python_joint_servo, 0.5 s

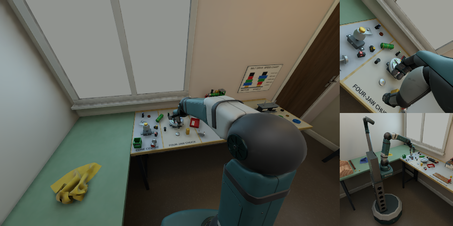R joints -11 8 110 26 -3, 569 109 242, -3 -4 -100, 97 22 -4, 44, tips 15 17 124, 24 77 125, 6 77 125. Torso joints 618. Base. Camera 27 171 744, 80 -2 -61, -3 -100 0
arm.servo_j([-0.184, 0.144, 1.927, 0.460, -0.051])
arm.gripper.move(0.044)
arm.move_thumb(0.015, 0.017, 0.124)
arm.move_index(0.024, 0.077, 0.125)
arm.move_middle(0.006, 0.077, 0.125)
torso.move(0.618)
base.move(0.000, 0.000, 0.000)

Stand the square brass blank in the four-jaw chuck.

arm.servo_j([-0.030, 0.266, 1.800, 0.465, -0.072])
arm.gripper.move(0.045)
arm.move_middle(0.007, 0.077, 0.125)
